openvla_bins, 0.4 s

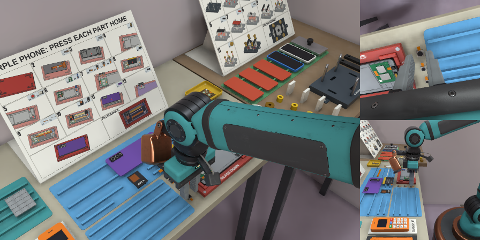R 21 162 828, 0 73 68, -73 46 -50, 20. Camera 702, 0 -73 -68

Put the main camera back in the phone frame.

127 134 134 128 128 128 46
